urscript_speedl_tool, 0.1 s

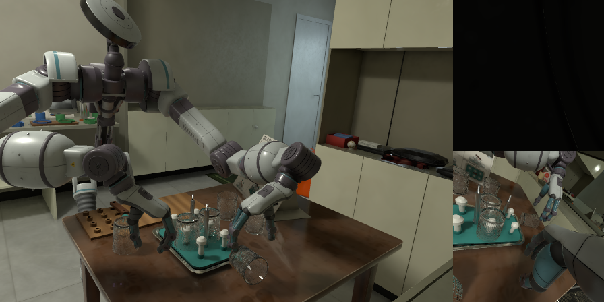R -175 468 794, -2 100 0, 100 2 -6, 44, tips 22 26 153, 33 90 155, 9 90 155. L 104 449 813, -2 100 0, 86 2 52, 108, tips 21 6 153, 34 -122 155, 9 -122 155. Base. Camera 572, 2 24 97, 100 -7 0

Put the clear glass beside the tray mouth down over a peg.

speedl(in_tool([0.000, 0.000, 0.000, 0.00, 0.00, 0.00]), a=5) # right
rq_move(161) # right
set_thumb([0.000, 0.000, 0.000]) # right
set_index([0.000, 0.000, 0.000]) # right
set_middle([0.000, 0.000, 0.000]) # right
speedl(in_tool([0.014, -0.009, 0.102, -0.07, 0.05, 0.09]), a=5) # left
rq_move(23) # left
set_thumb([0.000, 0.000, 0.000]) # left
set_index([0.000, 0.000, 0.000]) # left
set_middle([0.000, 0.000, 0.000]) # left
set_base([0.000, 0.000, 0.00])
